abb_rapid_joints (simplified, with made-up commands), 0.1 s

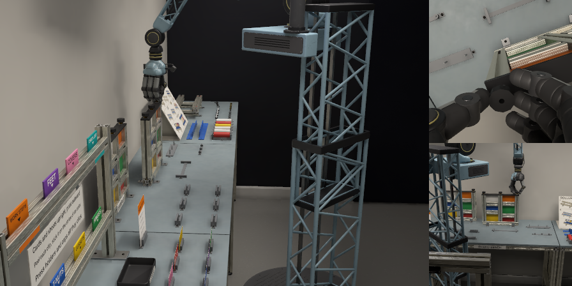R joints -2 64 20 89 -33 33 -71, 756 195 1107, 0 0 -100, -36 93 0, 25, tips 0 -24 176, 30 19 177, 0 24 178, -30 19 177. Torso joints 925. Base. Camera -1246 1716 1621, 70 -66 -28, -69 -73 1
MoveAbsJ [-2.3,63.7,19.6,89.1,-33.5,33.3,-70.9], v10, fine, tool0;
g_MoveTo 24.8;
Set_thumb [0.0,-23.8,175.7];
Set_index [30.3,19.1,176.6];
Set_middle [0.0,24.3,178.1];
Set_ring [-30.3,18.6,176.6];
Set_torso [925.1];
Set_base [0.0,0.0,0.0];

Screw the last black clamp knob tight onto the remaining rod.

MoveAbsJ [-6.1,62.7,14.1,89.3,-24.8,31.3,-50.7], v300, fine, tool0;
g_MoveTo 9.8;
Set_thumb [0.0,-16.7,173.8];
Set_index [30.3,18.6,176.6];
Set_middle [0.0,15.2,175.5];
Set_ring [-30.3,18.1,176.7];
